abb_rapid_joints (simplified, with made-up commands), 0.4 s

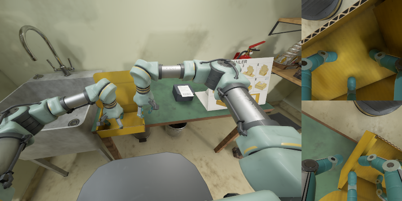R joints 94 19 -93 99 -121 106 137, 473 -34 84, 1 1 -100, 1 100 1, 32, tips 0 -27 146, 19 11 144, -19 12 144. L joints 76 30 -79 105 -142 119 122, 476 122 16, 1 1 -100, 0 100 1, 66, tips 0 45 146, 33 -20 144, -34 -20 145. Torso joints 281. Base. Head -9 43. Camera 103 -12 521, 72 -11 -69, -15 -99 0
T_ROB_R: MoveAbsJ [93.9,18.6,-92.7,99.4,-120.7,106.0,137.5], v10, fine, tool0;
T_ROB_R: g_MoveTo 32.1;
T_ROB_R: Set_thumb [0.0,-26.9,146.1];
T_ROB_R: Set_index [19.3,11.4,143.7];
T_ROB_R: Set_middle [-19.2,12.4,144.0];
T_ROB_L: MoveAbsJ [75.6,30.5,-79.4,104.8,-142.2,118.5,122.3], v10, fine, tool0;
T_ROB_L: g_MoveTo 65.7;
T_ROB_L: Set_thumb [0.0,45.1,146.0];
T_ROB_L: Set_index [32.8,-19.6,144.4];
T_ROB_L: Set_middle [-33.9,-19.9,145.2];
Set_torso [281.0];
Set_base [0.0,0.0,0.0];
Set_head [-8.5,43.5];

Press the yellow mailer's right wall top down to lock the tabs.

T_ROB_R: MoveAbsJ [93.0,18.3,-93.3,98.5,-120.9,105.6,137.0], v20, fine, tool0;
T_ROB_R: g_MoveTo 45.6;
T_ROB_R: Set_thumb [0.0,-26.8,146.3];
T_ROB_R: Set_index [28.4,16.3,148.6];
T_ROB_R: Set_middle [-28.6,15.3,147.9];
T_ROB_L: MoveAbsJ [74.1,30.6,-79.5,104.1,-142.2,117.2,121.9], v20, fine, tool0;
T_ROB_L: g_MoveTo 76.2;
T_ROB_L: Set_thumb [0.0,46.1,147.0];
T_ROB_L: Set_index [39.7,-23.3,146.4];
T_ROB_L: Set_middle [-39.8,-23.5,146.9];
Set_torso [280.1];
